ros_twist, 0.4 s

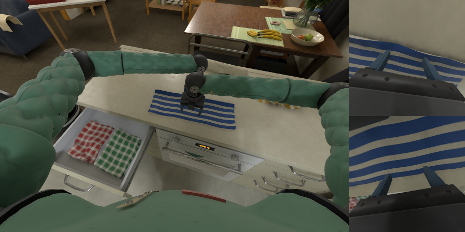R 588 -91 959, 0 0 -100, -23 -97 0, 85. L 716 -117 957, 0 0 -100, -23 -97 0, 85. Base. Head 0 55. Camera 132 -2 1580, 57 0 -82, 0 -100 0

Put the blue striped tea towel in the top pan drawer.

right_twist: {linear: {x: 0.001, y: 0.000, z: -0.049}, angular: {x: 0.00, y: 0.00, z: 0.00}}
right_gripper: {position: 0.085}
left_twist: {linear: {x: -0.002, y: 0.001, z: -0.050}, angular: {x: 0.00, y: -0.01, z: -0.01}}
left_gripper: {position: 0.085}
cmd_vel: {linear: {x: 0.000, y: 0.000}, angular: {z: 0.000}}
head: {pan: 0.00, tilt: 0.00}
